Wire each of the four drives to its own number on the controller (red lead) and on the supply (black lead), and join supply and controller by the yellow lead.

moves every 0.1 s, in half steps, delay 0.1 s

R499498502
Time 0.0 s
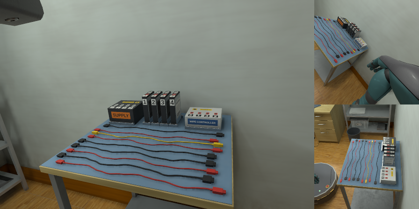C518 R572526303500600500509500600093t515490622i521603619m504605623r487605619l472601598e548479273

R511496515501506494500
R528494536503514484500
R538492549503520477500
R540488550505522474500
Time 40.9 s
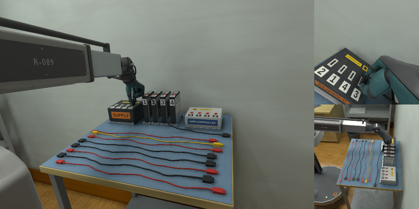C518 R465573478491599504535500594006t515531622i515568623m506536585r491532579l482532570e458520425

Rt506537480i508458483m500498496r501499496l501499497
Rt509547467i512448470m500498496l502499496
Rt508546468m500498496r500499496l501499496
Rt508546468m501499496r500499496l501499496
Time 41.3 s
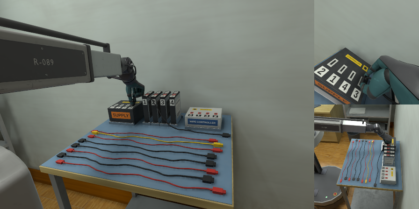C518 R465573478491599504535500594001t515533621i515565623m506534581r492531576l483531567e458520425

Ri512448469m501499496r500499496l501499496
R503502503t509545468m500499496r500499496l501500496
R503504503m500499496r500499496l501500497
R503506503m500499496r500499496l501500497
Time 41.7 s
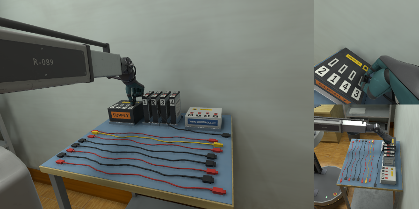C518 R465573478491599504535500594000t515534621i515566623m507533576r492530571l484530561e458520425

R503508503m500499496r500499496l500500498
R503512503
R503516503m500500497r500499496l500501499
R503520503501502498500
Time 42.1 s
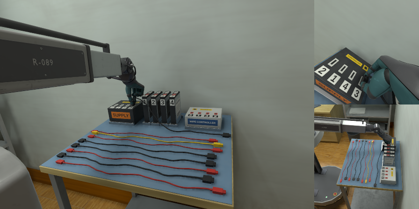C518 R465573478491599504535499594000t515535621i515567623m507532572r492529568l484530559e458520425

R503524503
R503528503500500500500r500500497l500500499
R503528503
hold
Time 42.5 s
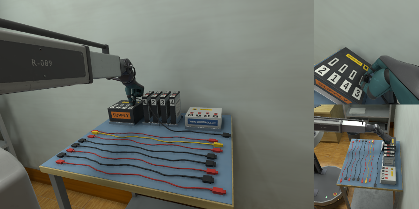C518 R465574478491599506536498593000t515535621i515567623m507532570r492528565l483531557e458522424

hold
R504522506
hold
hold
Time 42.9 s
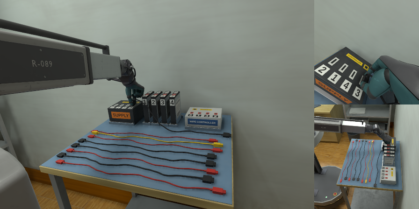C518 R465575478491599506535498593000t516535621i515567623m507532569r492528565l483531556e458522424

hold
R502514505t507543471i511448471r500501499l500500501
R502508505496500500500t504530484i507462484m500500505r500501502l500500502
R502508505t501505498i502488498m499502511r499501505l500501509
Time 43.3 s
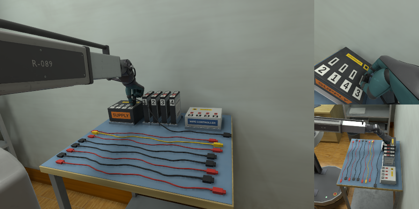C518 R465574478491599505535498593000t515535621i515567623m507532570r492528565l483531556e458522424

R503506503t500489501i500505500m499502513r499502510l499501512
R502502501t499489501i499507500m499504514
R501494503498498499500t499489501i499508500m500505512r500502506
R498484504493498486500t499495500i499504500m500505510r500501503l500501504
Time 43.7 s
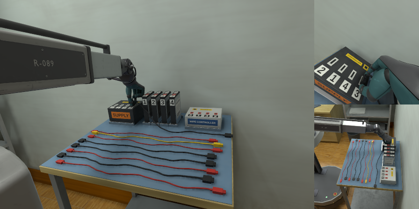C518 R465574478491600504535500594012t515525622i515570623m506534581r492530575l482531567e458521425

R495480502488500471500t500499500i500501500m500504507r500501502
R494480504488500467500t500501500i500499500m500503506
R496484505488500467500m500501502
R497488501492500479500m500499498
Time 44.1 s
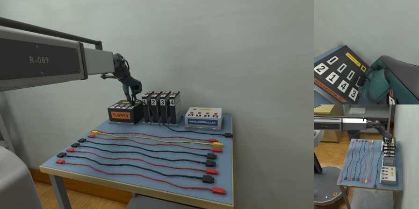C518 R465570479511599496535500594018t515522622i515573623m506538590r492532578l482532570e451517428

R500494500m500498496
R502498501
hold
hold
R486470507501500498500t500502500
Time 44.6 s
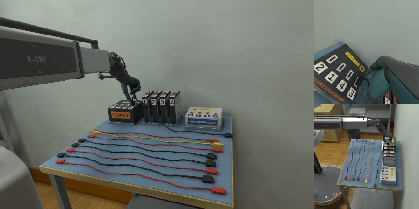C518 R465569479517598494535500594016t515523622i515572623m506537587r492532578l482532570e447516430

R471442507500500496500t500505500i500497500
R470434483496500494500
R480438455495500491500t500504500i500497500
R497454427497500488500t500504500i500496500
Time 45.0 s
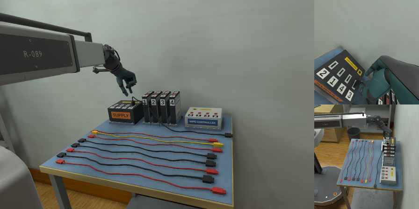C518 R459557476521598493535500594011t515527622i515570623m506537587r492532578l482532570e440505426

R513470410495500487500
R529484406493500486500t500499500i500499500
R547494411494500484500t501510497i501490498m500499498r500499498l501500499
R564504421492500483500t500501500i500498500m499500500r500499500l501500501
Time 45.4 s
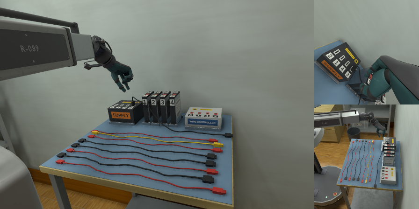C518 R463551457531594490534499594007t515529622i515567623m506536587r492532578l482532570e440502408

R575512432492500483500t501507498i501492499m500499499r500499499l501500500
R581516439492502483500t501513495i502486496m500499496r500499496l501500497
R583518442492502483500t500497501i500503500m500500501r499500500l500501501
R585520445493500482500m500501502r500501501
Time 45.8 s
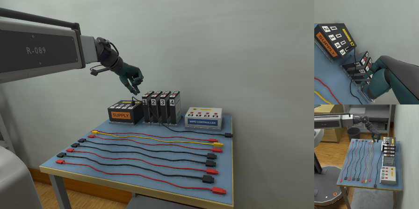C518 R478552443541590485535500594000t516538619i517557621m506536585r492531577l482532569e447505399

R583520444493500482500r500501502l500501502
R583520444494500484500i499504501l500500501
R585520445494500484500
R584526447493500482500
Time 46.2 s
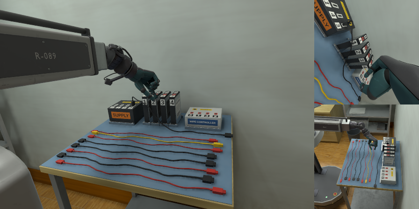C518 R499557429553582480535500594004t515531622i515565623m506536587r492532578l482532570e460512387

R582532450493500482500
R580542456493500482500
R578552464494502482500
R575564473494502484500
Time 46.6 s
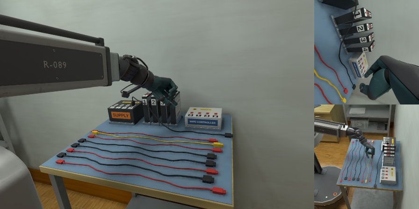C518 R517565418564573476535500594005t515531622i515565623m506536587r492532578l482532570e470522380

R570574480494500484500
R565578486494500484500
R559576490496500485500
R546564494496500489500
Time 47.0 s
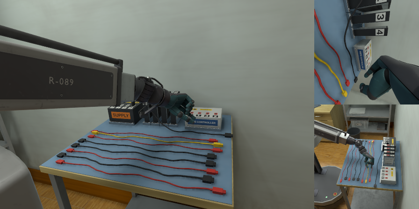C518 R531578414571565473535500594005t515531622i515565623m506536587r492532578l482532570e477535379

R533544494497500492500
R518524499
R506508501
hold
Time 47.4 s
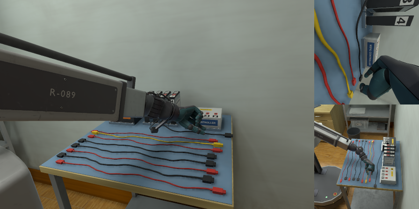C518 R539588412575560472535500594005t515531622i515565623m506536587r492532578l482532570e482546380

hold
R502500501
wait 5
R499500502
hold
hold
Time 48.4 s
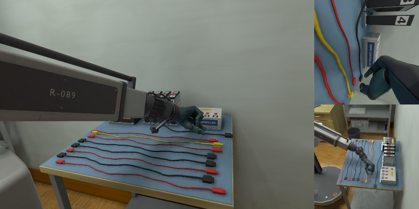C518 R539588412575560472535500594005t515531622i515565623m506536587r492532578l482532570e482545380

hold
R482518506500496500500
R466536509500492500500
R473542508
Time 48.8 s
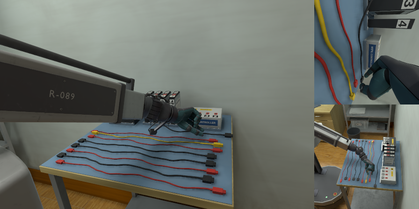C518 R535592413576560474532500595005t515531622i515565623m506536587r492532578l482532570e479549380

R492536503500496500500
R515522496
R530508491
R537502490
